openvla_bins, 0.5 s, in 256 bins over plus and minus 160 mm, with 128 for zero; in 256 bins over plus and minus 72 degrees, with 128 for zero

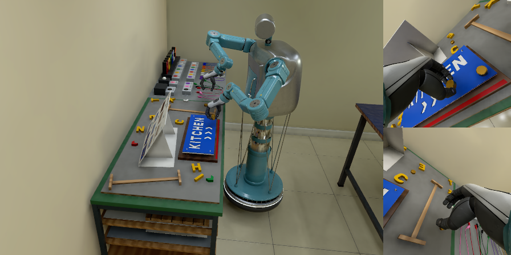R 109 -263 2044, -4 86 51, -92 -23 31, 41, tips 15 19 124, 24 74 125, 7 75 125. L 134 -66 1887, -2 86 50, 100 4 -2, 19, tips 15 -28 124, 24 -63 125, 6 -63 125. Base. Camera 1820, 2 -86 -50

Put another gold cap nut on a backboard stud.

147 213 87 128 125 127 109 128 128 128 128 128 128 128 128 128 119 176 50 129 114 120 12 128 128 128 128 128 128 128 128 128 128 128 128
